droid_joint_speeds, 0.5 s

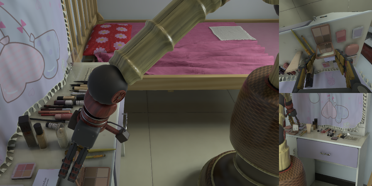R joints -73 49 4 70 -19 37 52, 330 789 81, 29 27 -92, -58 82 6, 73. Torso joints 102. Camera -75 952 607, 56 -57 -59, -72 -70 0

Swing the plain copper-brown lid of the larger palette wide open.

[0.10, 0.52, -0.26, -0.72, 0.50, 0.89, -0.49, 0.53, 0.000]
